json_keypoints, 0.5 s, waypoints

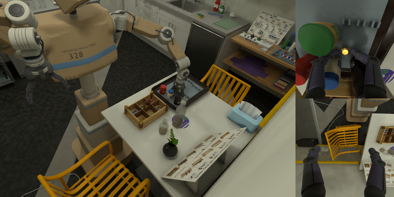R 337 -278 1406, 0 0 -100, 0 100 0, 126, tips 0 -74 146, 0 74 147. L 403 506 977, 0 0 -100, 99 16 0, 30, tips 0 24 146, 0 -23 147. Base. Camera 976 -337 1947, -50 48 -72, 64 77 6
{"right": {"points": [336.4, -277.8, 1526.0, 336.9, -350.6, 1405.9, 336.9, -204.5, 1406.2], "thumb": [0.0, -74.4, 146.1], "index": [0.0, 73.7, 146.7]}, "left": {"points": [403.3, 505.9, 1097.2, 427.7, 509.6, 977.1, 377.8, 501.7, 977.3], "thumb": [0.0, 23.8, 146.3], "index": [0.0, -23.3, 146.7]}, "base": [0.0, 0.0, 0.000]}

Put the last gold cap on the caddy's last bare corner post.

{"right": {"points": [336.3, -277.7, 1526.1, 336.8, -350.4, 1405.9, 336.8, -204.3, 1406.3], "index": [0.0, 73.6, 146.8]}, "left": {"points": [403.5, 505.9, 1097.1, 416.1, 507.9, 977.1, 390.5, 503.8, 977.2], "thumb": [0.0, 15.1, 146.3], "index": [0.0, -16.4, 146.8]}, "base": [-0.1, -0.2, 0.000]}
